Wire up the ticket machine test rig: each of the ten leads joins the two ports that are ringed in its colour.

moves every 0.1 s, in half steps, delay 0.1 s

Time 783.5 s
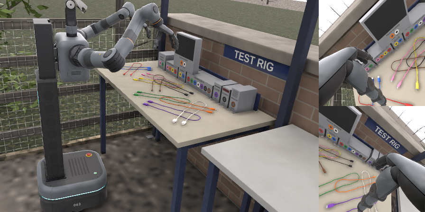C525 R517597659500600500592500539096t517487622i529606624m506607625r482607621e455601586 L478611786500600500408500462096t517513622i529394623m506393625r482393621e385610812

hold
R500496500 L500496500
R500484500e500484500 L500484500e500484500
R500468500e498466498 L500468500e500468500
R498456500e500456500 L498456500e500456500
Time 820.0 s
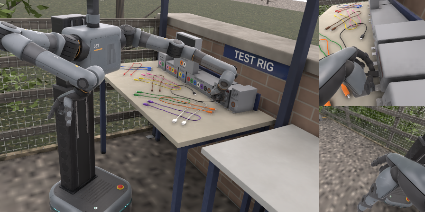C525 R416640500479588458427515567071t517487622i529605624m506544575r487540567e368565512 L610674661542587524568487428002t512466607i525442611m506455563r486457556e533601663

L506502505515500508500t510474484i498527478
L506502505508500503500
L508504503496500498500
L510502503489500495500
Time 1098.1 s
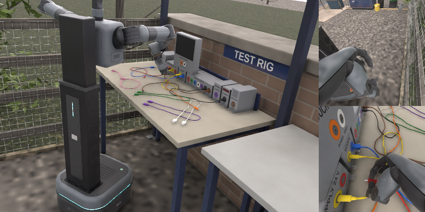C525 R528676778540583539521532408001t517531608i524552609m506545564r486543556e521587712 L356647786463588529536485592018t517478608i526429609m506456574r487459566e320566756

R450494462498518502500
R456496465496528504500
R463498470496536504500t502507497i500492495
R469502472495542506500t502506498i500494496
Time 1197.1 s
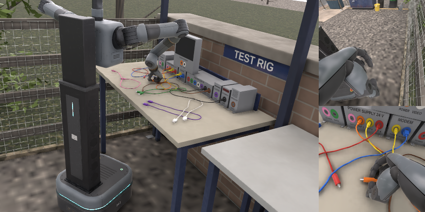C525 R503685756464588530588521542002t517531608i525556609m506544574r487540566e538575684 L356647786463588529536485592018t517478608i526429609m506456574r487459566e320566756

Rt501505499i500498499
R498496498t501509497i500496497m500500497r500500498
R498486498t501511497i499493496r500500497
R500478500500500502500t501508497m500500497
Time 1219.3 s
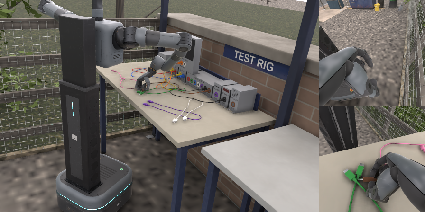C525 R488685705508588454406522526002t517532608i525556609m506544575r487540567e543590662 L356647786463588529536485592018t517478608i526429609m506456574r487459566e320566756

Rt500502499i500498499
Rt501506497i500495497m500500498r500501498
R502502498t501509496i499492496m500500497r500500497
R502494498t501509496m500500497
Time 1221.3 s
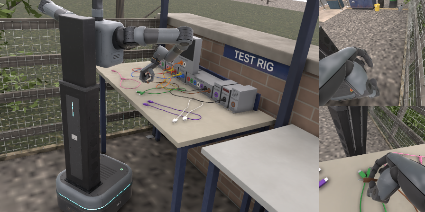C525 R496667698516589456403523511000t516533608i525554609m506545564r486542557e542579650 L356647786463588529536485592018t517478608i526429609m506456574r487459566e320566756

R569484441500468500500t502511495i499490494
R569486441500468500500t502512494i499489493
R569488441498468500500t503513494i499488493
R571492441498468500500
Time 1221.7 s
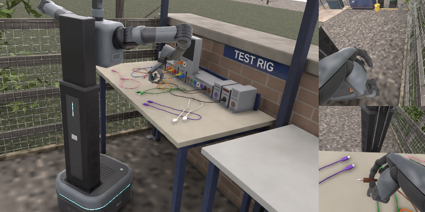C525 R513663684526589463404521484000t516534608i525554609m506545564r486543557e538572635 L356647786463588529536485592018t517478608i526429609m506456574r487459566e320566756

R571494441500470500500
R571494441500470500500i499489492
R573494442498470500500
R573496444498472500500
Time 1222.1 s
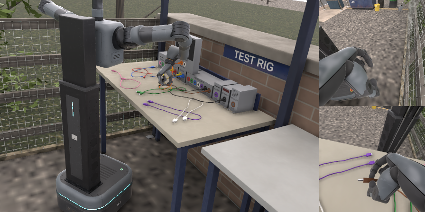C525 R529661671534589470410521462000t516534608i525554609m506545564r486543557e532568626 L356647786463588529536485592018t517478608i526429609m506456574r487459566e320566756

R573498444500472500500
R573498442500470500500
R573498442498470500500
R573498444498472500500
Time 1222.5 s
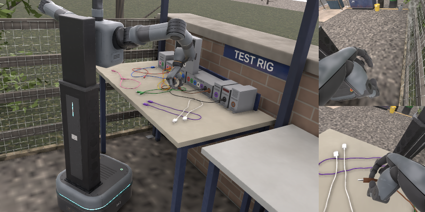C525 R546660658539589478420520443000t516534608i525554609m506545564r486543557e527565619 L356647786463588529536485592018t517478608i526429609m506456574r487459566e320566756

R574498446500472500500e477494473
R574500446500470500500
R574502446500470500500
R575502444500470500500
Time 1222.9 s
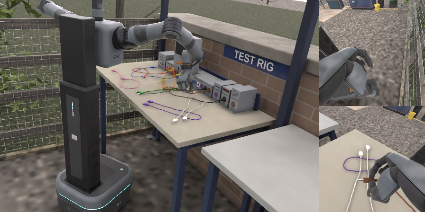C525 R560660648542590485433520429000t516534608i525554609m506545564r486543557e523564615 L356647786463588529536485592018t517478608i526429609m506456574r487459566e320566756

R574502446500470500500
R574504448500468500500
R576504450500468498500
R576506450500468498500
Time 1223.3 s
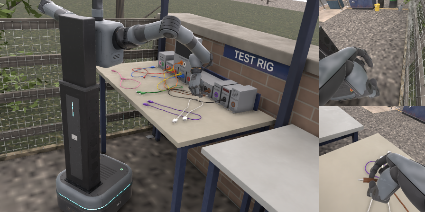C525 R579661635544590497453519414000t516534608i525554609m506545564r486543557e520562612 L356647786463588529536485592018t517478608i526429609m506456574r487459566e320566756

R578508452500466500500e500506496
R577510454500464500500
R579512460500462500500
R578518468498458500500
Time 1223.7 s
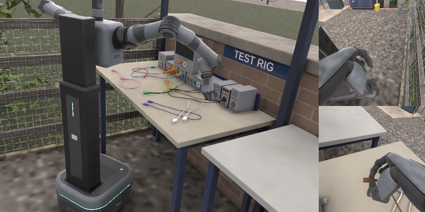C525 R596663625543590508477519404000t516533608i525554609m506545564r486543557e521563613 L356647786463588529536485592018t517478608i526429609m506456574r487459566e320566756

R574524484500456500500
R557532510500458500500
R538538538500462498500
R514538554500476498500
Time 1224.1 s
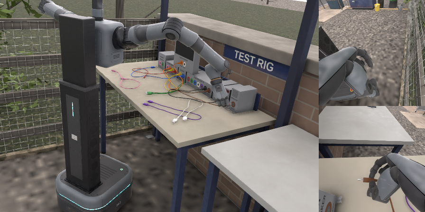C525 R610669624537591520508518402000t516533608i525554609m506545564r486543557e527566618 L356647786463588529536485592018t517478608i526429609m506456574r487459566e320566756

R496530558500490498500
R489520549t503511495i499490494
R490512533t503507497i500493496r500500499
R494506515t503506497i500495496
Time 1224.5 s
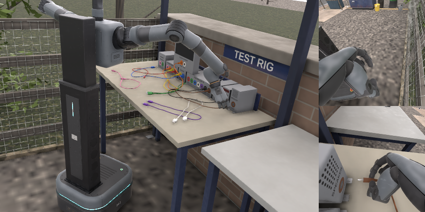C525 R610675635537590523516518403000t516533608i525554609m506545564r486543557e530569622 L356647786463588529536485592018t517478608i526429609m506456574r487459566e320566756

hold
R500500502
hold
hold
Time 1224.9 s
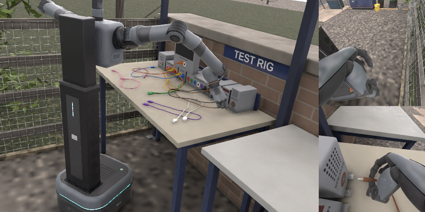C525 R610675636537590523516518403000t517533608i525554609m506545564r486543556e530569622 L356647786463588529536485592018t517478608i526429609m506456574r487459566e320566756

hold
hold
hold
R510500505500496502500
R519500510500494502500
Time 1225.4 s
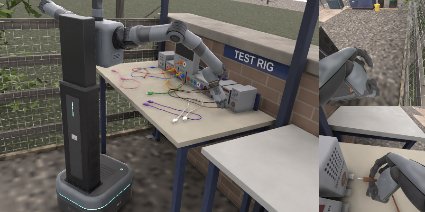C525 R611675637536590523517518403000t517533608i525554609m506545564r486543556e531569622 L356647786463588529536485592018t517478608i526429609m506456574r487459566e320566756

R521502510
R519502508500496500500t501506498i500494497
R517500508500496500500
R513500507
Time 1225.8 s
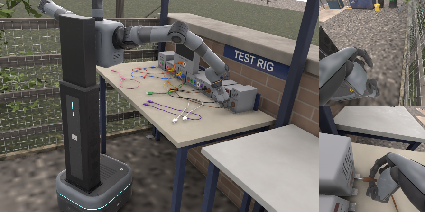C525 R615676639535591524520518404000t517533608i525554609m506545564r486543556e532571625 L356647786463588529536485592018t517478608i526429609m506456574r487459566e320566756

R511502505
R510504505
R506506501
R504504500
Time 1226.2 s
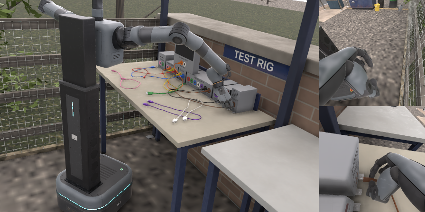C525 R617676640535591524520518404000t517533608i525554609m506545564r486543556e534572626 L356647786463588529536485592018t517478608i526429609m506456574r487459566e320566756

R504502500
hold
R502496502
R502492504
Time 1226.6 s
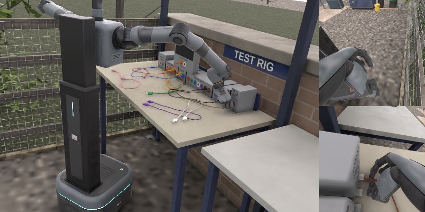C525 R617676640535591524520518404000t517533608i525554609m506545564r486543556e534572627 L356647786463588529536485592018t517478608i526429609m506456574r487459566e320566756

R502490504
R502492504t502507497i500493496
Rt502508496i500492495
R504500500t502509496i499491495
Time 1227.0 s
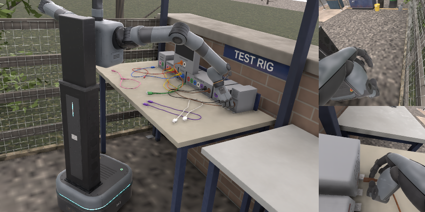C525 R617675641535591524520518404000t517533608i525554609m506545564r486543556e534572626 L356647786463588529536485592018t517478608i526429609m506456574r487459566e320566756

R504504498t502510495i499490494
R504506500t503511495i499489493
R502506502
R501502506
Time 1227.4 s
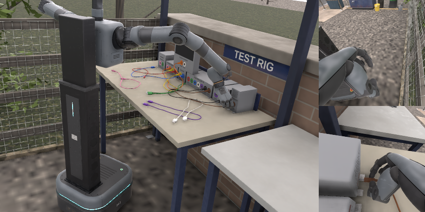C525 R618676640535591524520518404000t516534608i525554609m506545564r486543556e534572627 L356647786463588529536485592018t517478608i526429609m506456574r487459566e320566756

R503500506
R506498505
hold
R504500504
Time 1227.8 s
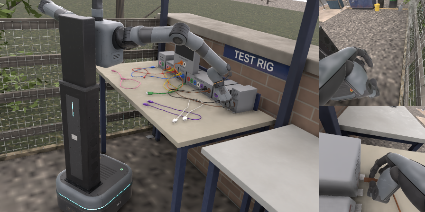C525 R618676640535591524520518404000t515534607i525554609m506545564r486543556e534572627 L356647786463588529536485592018t517478608i526429609m506456574r487459566e320566756

hold
hold
R500500502
R496500500
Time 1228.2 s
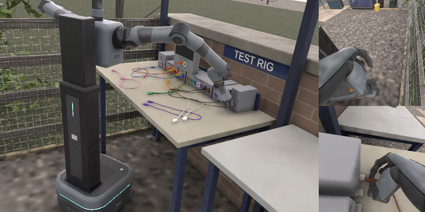C525 R618676640535591524520518404000t515534607i525554609m506545564r486543556e534572627 L356647786463588529536485592018t517478608i526429609m506456574r487459566e320566756

R496500498
R500498496t503508497i499492495
Rt503505498i500495497
R502498498
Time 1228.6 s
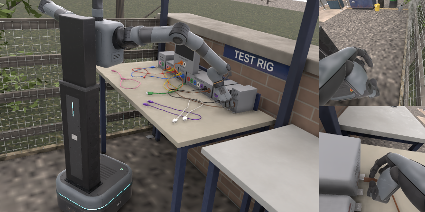C525 R617676640535591524520518404000t516534608i525554609m506545564r486543556e534572626 L356647786463588529536485592018t517478608i526429609m506456574r487459566e320566756

R504498498
R504496496
R502496500
R501500506
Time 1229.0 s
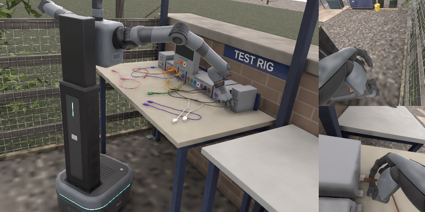C525 R618675640535591524520518404000t516533608i525554609m506545564r486543556e534572626 L356647786463588529536485592018t517478608i526429609m506456574r487459566e320566756

R501504506t503507497i500493496
R502508504t502506498i499494497
R502508500
R504504498
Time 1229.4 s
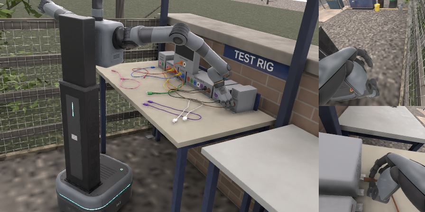C525 R618676641535591524520518404000t516533608i525554609m506545564r486543556e534573627 L356647786463588529536485592018t517478608i526429609m506456574r487459566e320566756

R504498498
R504496502t503506498i500494496
R504496502t503507497i499493495
Rt503508497i499492495
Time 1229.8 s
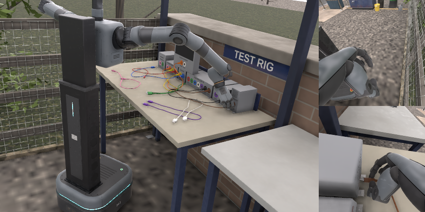C525 R618676641535591524520518404000t516533608i525554609m506545564r486543556e534573627 L356647786463588529536485592018t517478608i526429609m506456574r487459566e320566756

Rt503509496i499491494
Rt503511496
Rt504512495i499489493
R502498502t504513494i499488492
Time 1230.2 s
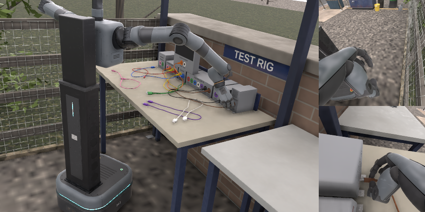C525 R619676641535591524520518404000t516534608i525554609m506545564r486543556e534573627 L356647786463588529536485592018t517478608i526429609m506456574r487459566e320566756

R502496504502500498500
R504494504502500496500
R503494506502498496500
R505494507502498496500
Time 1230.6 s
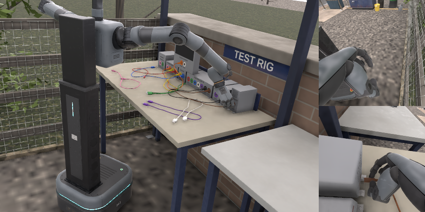C525 R619675641536590525521519404000t515534607i525554609m506545564r486543556e534572626 L356647786463588529536485592018t517478608i526429609m506456574r487459566e320566756

R507496509502500496500
R509498509503500494500
R509498509
R509498509502500496500
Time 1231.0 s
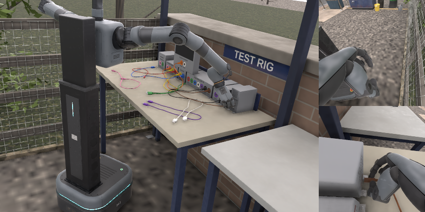C525 R620675641539588526521519404000t515534607i525554609m506545564r486543556e534572627 L356647786463588529536485592018t517478608i526429609m506456574r487459566e320566756

R511498511504500496500
R511498511505500494500
R513498513
R515498514502498496500
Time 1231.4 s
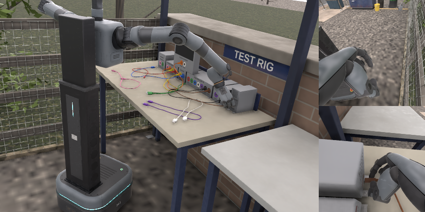C525 R621675642541587528521520404000t514534607i525554609m506545564r486543556e534572627 L356647786463588529536485592018t517478608i526429609m506456574r487459566e320566756

R515498514502498496500t507512495i499488491
R513498513
hold
hold
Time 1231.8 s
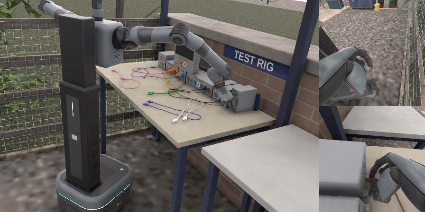C525 R621675643542586528522520405000t513535607i525554609m506545564r486543556e534573627 L356647786463588529536485592018t517478608i526429609m506456574r487459566e320566756

hold
R505498507
R502498504
R500498504
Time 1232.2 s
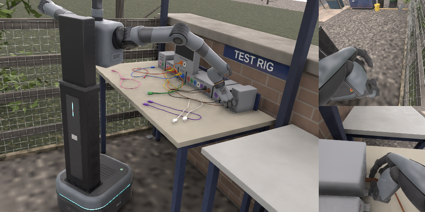C525 R621675643542586528522521405000t514535607i525554609m506545564r486543556e534572627 L356647786463588529536485592018t517478608i526429609m506456574r487459566e320566756

R498498502t506509497i499490493
Rt502503499i500496498
Rt499500500i500501500
Rt499499500
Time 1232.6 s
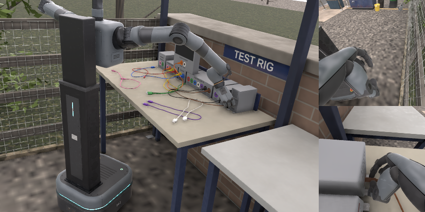C525 R621674643542586529522521405000t514534607i525555610m506545564r486543556e534572627 L356647786463588529536485592018t517478608i526429609m506456574r487459566e320566756

Rt499498500i500502500
R500500500t500497499i500502499 L502500500
Rt501494500i501506499m500500502r500499502
Rt502496500i501506499m500499506r500499505
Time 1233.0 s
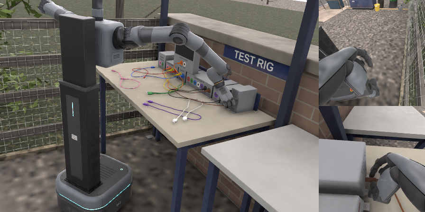C525 R621674643542586529522521405004t514531607i525559609m506545564r486543556e534572627 L356647786463588529536485592018t517478608i526429609m506456574r487459566e320566756

Rt502499501m500500506r500500506
R500500502t502501500i500501500m500500506r500499505 L498500500
Rt502501500m500500505r500499505
Rm500500504r500499504
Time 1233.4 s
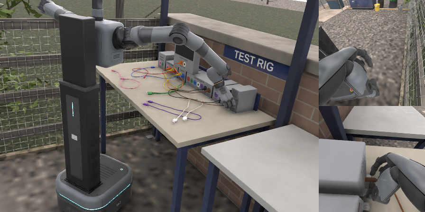C525 R621675643542586529522521405007t516530607i525563609m506544572r487541563e534572627 L356647786463588529536485592018t517478608i526429609m506456574r487459566e320566756

Rm500500503r500499503
hold
R498498498
R490482497500502498500
R480464498500504498500t500497500i500503500
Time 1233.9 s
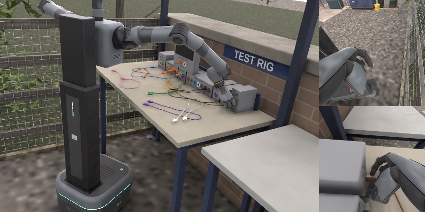C525 R621674643542586529522521405007t517530607i525563609m506544575r487540566e533571625 L356647786463588529536485592018t517478608i526429609m506456574r487459566e320566756

R455450503500514500500t500492502i501508500
R430444510498524502500
R411446522498530502500t500495500
R400456533498534502500e471488469
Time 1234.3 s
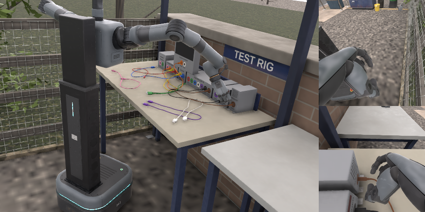C525 R609663644546586523510520403018t517523609i526570609m506544575r487540566e526565618 L356647786463588529536485592018t517478608i526429609m506456574r487459566e320566756

R395464539498534502500
R393468541498534502500
R393474543496536504500
R393476545498536504500
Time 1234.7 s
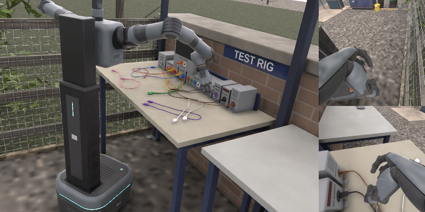C525 R586655652550586509485519403019t517522608i526571609m506544575r487540566e523564615 L356647786463588529536485592018t517478608i526429609m506456574r487459566e320566756

R394478547498536504500
R394478547498536504500
R394482549498536504500
R398484547498538504500
